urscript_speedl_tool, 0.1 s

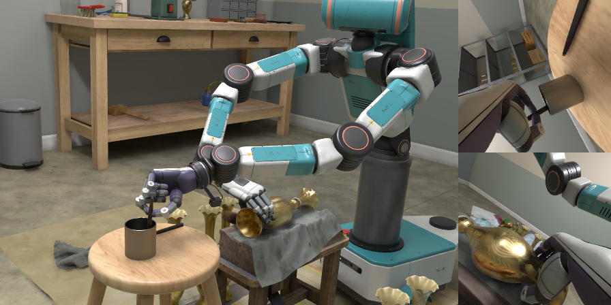R 118 553 1317, 37 92 -7, 74 -34 -58, 52, tips 15 12 122, 21 81 123, 4 76 122, -12 81 119, -28 97 101. L -149 434 1019, -30 38 -88, 95 4 -31, 0, tips 19 -37 105, 20 -53 103, 7 -33 70, -8 -28 64, -17 -31 56. Camera 984, 1 27 96, 100 -5 0

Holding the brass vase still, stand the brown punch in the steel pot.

speedl(in_tool([0.000, 0.000, 0.000, 0.00, 0.00, 0.00]), a=5) # right
rq_move(154) # right
set_thumb([0.000, 0.000, 0.000]) # right
set_index([0.000, 0.000, 0.000]) # right
set_middle([0.000, 0.000, 0.000]) # right
set_ring([0.000, 0.000, 0.000]) # right
set_little([0.000, 0.000, 0.000]) # right
speedl(in_tool([0.055, 0.004, 0.020, -0.02, -0.04, -0.01]), a=5) # left
rq_move(254) # left
set_thumb([0.000, 0.000, 0.000]) # left
set_index([0.000, 0.000, 0.000]) # left
set_middle([0.000, 0.000, 0.000]) # left
set_ring([0.000, 0.000, 0.000]) # left
set_little([0.000, 0.000, 0.000]) # left
